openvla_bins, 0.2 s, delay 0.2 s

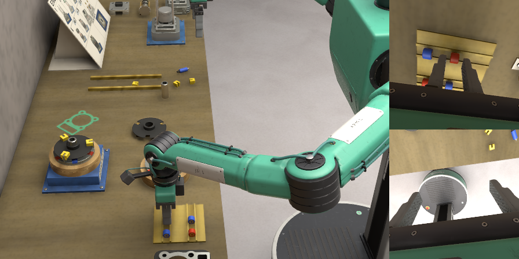R 9 -314 1725, 1 80 60, -8 -60 80, 110. L -69 215 1461, 1 80 59, -4 -59 80, 26. Camera 1082, -1 -80 -60

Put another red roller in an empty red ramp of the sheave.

128 128 128 128 128 128 255 128 128 128 128 128 128 41
